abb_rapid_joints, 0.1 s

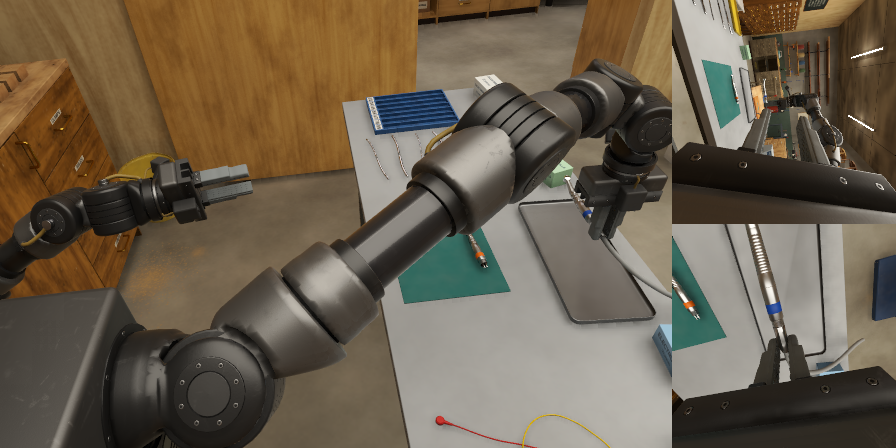R joints -52 125 -14 40 -47 65 -96, 389 -823 970, 0 0 -100, -4 -100 0, 13. L joints 61 2 -61 103 -25 -18 -43, 478 -240 1091, 17 -99 0, -32 -5 95, 36. Torso joints 660. Camera -182 -376 1542, 76 -1 -65, -8 -99 -8
T_ROB_R: MoveAbsJ [-51.7,124.9,-13.5,39.9,-46.9,64.9,-96.0], vmax, fine, tool0;
T_ROB_R: g_MoveTo 12.5;
T_ROB_L: MoveAbsJ [61.1,2.1,-61.1,102.7,-25.1,-17.8,-42.7], vmax, fine, tool0;
T_ROB_L: g_MoveTo 35.6;
Set_torso [660.5];

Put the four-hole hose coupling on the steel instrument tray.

T_ROB_R: MoveAbsJ [-56.1,122.3,-7.9,41.6,-43.4,59.4,-92.6], vmax, fine, tool0;
T_ROB_R: g_MoveTo 0.0;
T_ROB_L: MoveAbsJ [61.1,2.1,-61.1,102.7,-25.1,-17.7,-42.8], vmax, fine, tool0;
